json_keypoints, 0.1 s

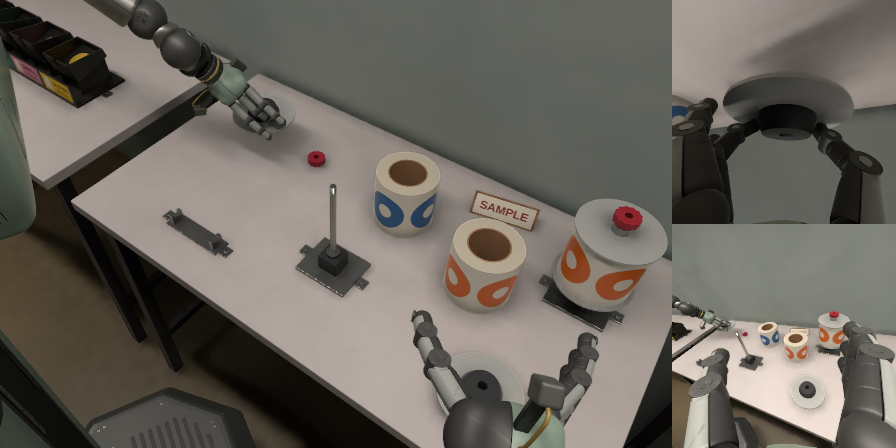R 474 -414 1212, 62 75 -21, 76 -65 -7, 126, tips 0 -75 145, 23 74 147, 0 74 147, -23 74 147. L 526 415 919, 63 -3 -78, 4 100 0, 59, tips 0 42 145, 23 -80 144, 0 -35 146, -23 -83 143. Base. Camera 216 -582 1682, 30 59 -75, 90 -45 0
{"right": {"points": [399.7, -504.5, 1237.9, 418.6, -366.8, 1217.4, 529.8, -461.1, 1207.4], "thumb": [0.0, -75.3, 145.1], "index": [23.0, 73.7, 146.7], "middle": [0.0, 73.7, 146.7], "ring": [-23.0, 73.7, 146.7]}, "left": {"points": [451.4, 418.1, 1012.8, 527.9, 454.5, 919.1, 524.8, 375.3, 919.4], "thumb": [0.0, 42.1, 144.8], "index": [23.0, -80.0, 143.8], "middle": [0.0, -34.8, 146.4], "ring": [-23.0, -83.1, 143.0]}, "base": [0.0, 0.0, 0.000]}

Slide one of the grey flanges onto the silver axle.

{"right": {"points": [400.1, -504.6, 1237.9, 419.0, -367.0, 1217.3, 530.2, -461.3, 1207.4]}, "left": {"points": [450.4, 382.7, 1041.2, 529.3, 403.0, 947.4, 519.5, 339.1, 947.6], "thumb": [0.0, 25.6, 142.0], "index": [23.0, -77.6, 145.1], "middle": [0.0, -10.6, 140.3], "ring": [-23.0, -81.4, 143.4]}, "base": [0.0, 0.1, 0.001]}
